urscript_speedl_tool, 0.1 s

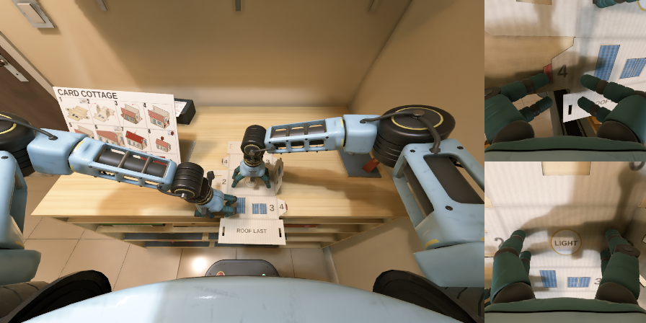R 34 543 304, 0 100 0, 100 0 -2, 112, tips 19 -66 131, 19 66 131, -19 67 131, -19 -66 131. L -71 549 188, 26 97 0, 97 -26 -1, 38, tips 19 26 110, 19 -28 112, -19 -26 110, -19 26 110. Base. Head 0 54. Camera 556, 0 81 59, 100 0 0

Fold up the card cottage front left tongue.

speedl(in_tool([0.000, 0.000, 0.000, 0.00, 0.00, 0.00]), a=5) # right
rq_move(24) # right
set_thumb([0.000, 0.000, 0.000]) # right
set_index([0.000, 0.000, 0.000]) # right
set_middle([0.000, 0.000, 0.000]) # right
set_ring([0.000, 0.000, 0.000]) # right
speedl(in_tool([0.000, 0.016, -0.008, 0.00, 0.00, 0.00]), a=5) # left
rq_move(179) # left
set_thumb([0.000, 0.000, 0.000]) # left
set_index([0.000, 0.016, -0.007]) # left
set_middle([0.000, 0.000, 0.000]) # left
set_ring([0.000, 0.000, 0.000]) # left
set_base([0.000, 0.000, 0.00])
set_head([0.00, 0.00])
